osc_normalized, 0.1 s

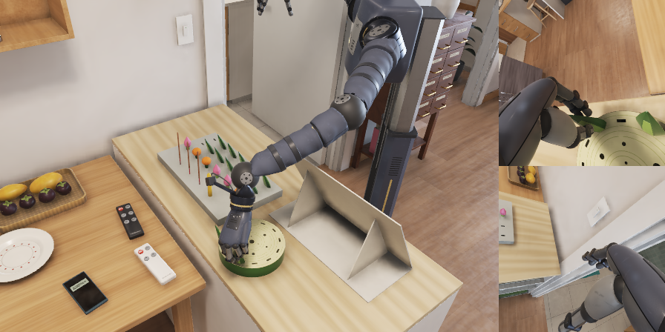R 402 -180 455, 0 0 -100, 100 0 0, 96, tips 15 -12 123, 21 106 124, 4 106 125, -13 107 122, -28 104 102. L 480 720 86, -19 -8 -98, -38 -91 15, 11, tips 15 -32 125, 24 -57 126, 7 -59 126, -10 -40 62, -21 -39 57. Base. Camera 412 1485 959, 4 -80 -60, -100 -6 2

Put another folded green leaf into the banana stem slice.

[0.000, 0.000, 0.000, 0.000, 0.000, 0.000, -1.00, 0.000, 0.000, 0.000, 0.000, 0.000, 0.000, 0.000, 0.000, 0.000, 0.000, 0.000, 0.000, 0.000, 0.000, 0.000, 0.007, 0.013, 0.047, 0.000, 0.000, 0.000, 0.55, 0.000, 0.000, 0.000, 0.000, -0.017, 0.000, 0.000, -0.007, 0.000, 0.000, 0.001, 0.011, -0.002, 0.000, 0.007, 0.000, 0.000, 0.000]
